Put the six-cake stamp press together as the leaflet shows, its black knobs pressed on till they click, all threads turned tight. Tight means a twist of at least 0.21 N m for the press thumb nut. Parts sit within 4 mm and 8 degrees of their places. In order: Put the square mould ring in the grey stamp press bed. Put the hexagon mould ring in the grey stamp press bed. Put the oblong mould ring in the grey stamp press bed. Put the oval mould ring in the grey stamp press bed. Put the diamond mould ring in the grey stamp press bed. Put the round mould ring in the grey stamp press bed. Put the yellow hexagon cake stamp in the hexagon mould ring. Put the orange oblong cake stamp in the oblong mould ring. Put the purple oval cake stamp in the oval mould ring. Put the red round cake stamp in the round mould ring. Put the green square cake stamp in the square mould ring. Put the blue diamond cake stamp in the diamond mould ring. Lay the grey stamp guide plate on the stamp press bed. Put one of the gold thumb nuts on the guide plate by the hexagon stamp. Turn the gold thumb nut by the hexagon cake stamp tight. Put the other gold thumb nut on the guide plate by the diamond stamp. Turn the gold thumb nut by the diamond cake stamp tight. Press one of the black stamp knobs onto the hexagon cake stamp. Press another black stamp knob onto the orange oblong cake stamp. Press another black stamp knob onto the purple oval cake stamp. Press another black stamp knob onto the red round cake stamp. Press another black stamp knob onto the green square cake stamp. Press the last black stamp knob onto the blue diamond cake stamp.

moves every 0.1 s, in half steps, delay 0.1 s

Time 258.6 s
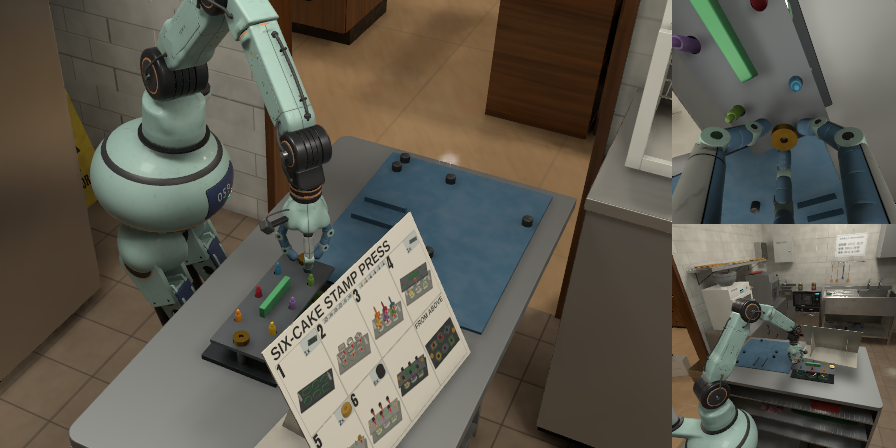C537 R488781590500600499481501598035t500474646i522513646m478513646e450667650

hold
hold
R500500500500506500500t500505500i496498500m504498500
R500500500500510500500
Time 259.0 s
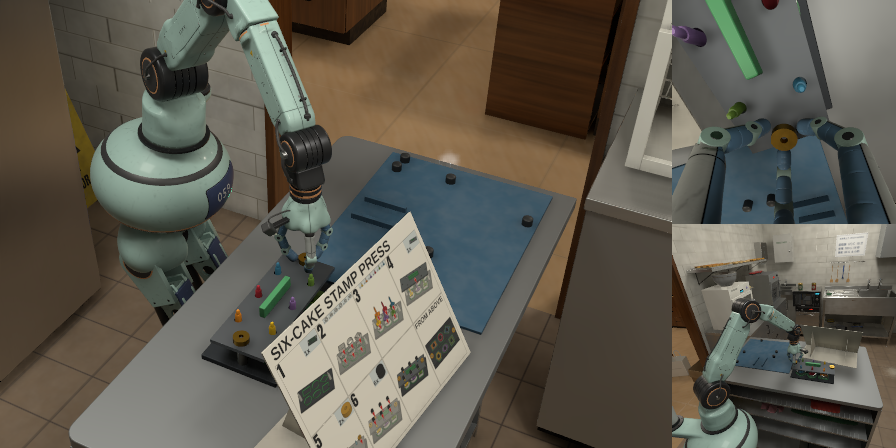C537 R488781590500600500481500598034t500475646i522512646m478512646e450667650

R500500500500510500500
R500500500500512500500i498499499m502499499
R500500500500514500500t500504498i494496497m506496497
R500500500500520500500t500507497i491495496m509494496
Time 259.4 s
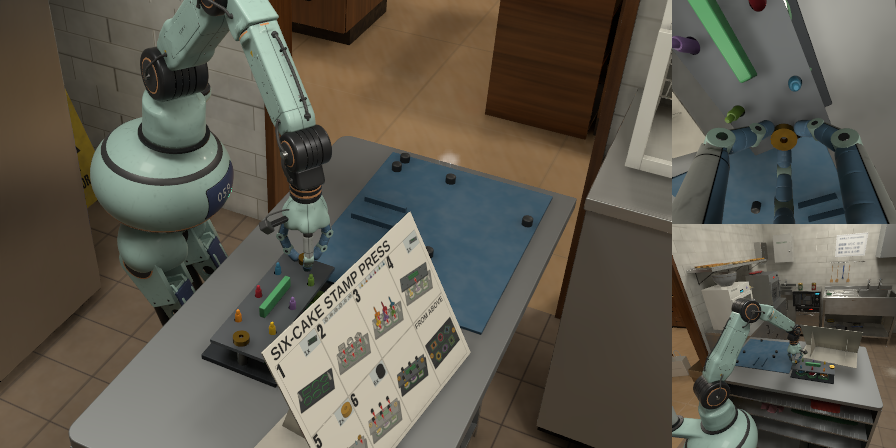C537 R488781590500600500490500599026t500479646i518511646m482511646e450667650

R500500500500540500500t500505498i493496497m507496497
R500500500500564500500m506496497
R500500500500584500500i494497498
R500500500500594500500t500505498m506495497
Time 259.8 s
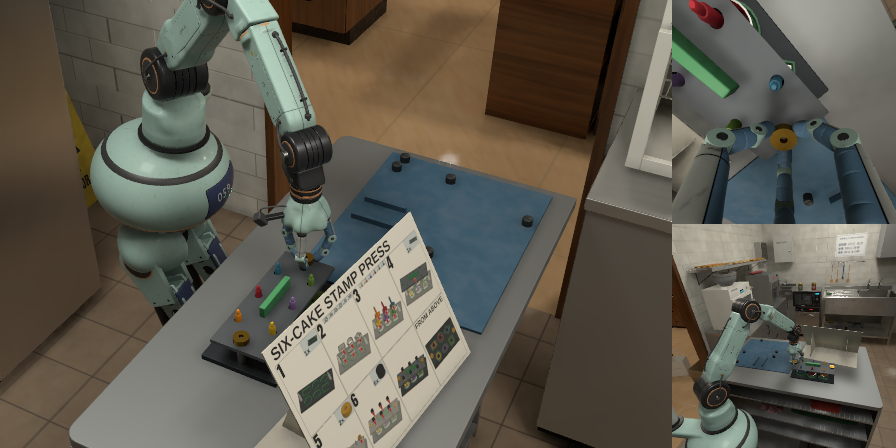C537 R488781590500600500525501597025t500480646i518510645m483511646e451667650

R500500500499600498500t500506498i492496497m507494497
R500500500499604498500t500507497i491496496m508493496
R500500500500604500500i490496496m509493496
R500500500502602499500i491496496
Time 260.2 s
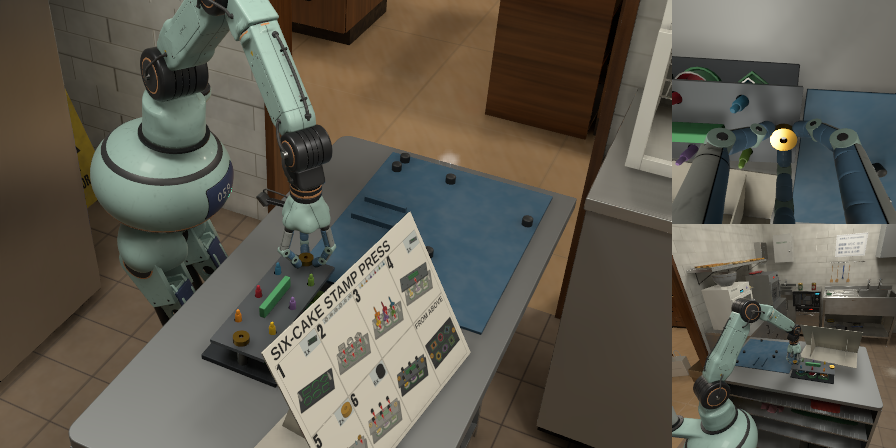C537 R488781590500600499585501553024t500480646i517510646m483510646e451667650

R500500500501604497500
R498500501499602498500
R498500501500600500500
R500500500500602500500
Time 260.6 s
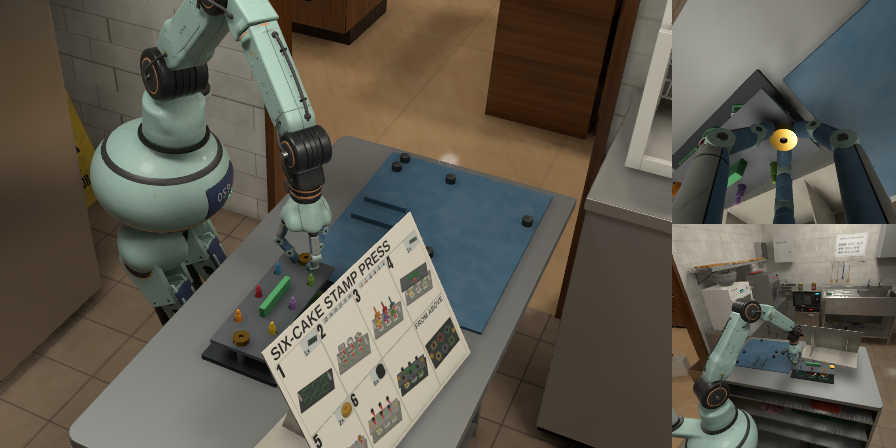C537 R488781590500600500595500469024t500480646i517510646m483510646e451667650

R500500500500602500500
R500500500499604498500
R500500500499604498500
R500500500499604498500
